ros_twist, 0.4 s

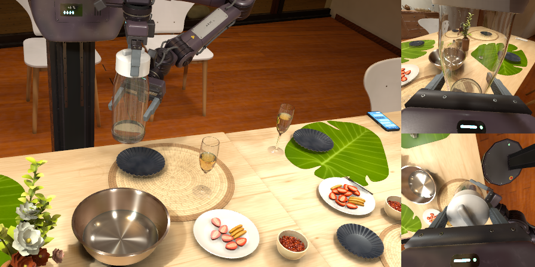R 478 64 330, 0 -1 -100, -98 19 0, 84. L 481 60 192, 69 -64 -34, -68 -73 0, 94. Camera 1494 -249 813, -75 39 -54, 39 91 13

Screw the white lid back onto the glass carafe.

right_twist: {linear: {x: -0.001, y: 0.001, z: -0.001}, angular: {x: 0.00, y: 0.00, z: -0.01}}
right_gripper: {position: 0.101}
left_twist: {linear: {x: 0.000, y: 0.000, z: 0.000}, angular: {x: 0.00, y: 0.00, z: 0.00}}
left_gripper: {position: 0.080}
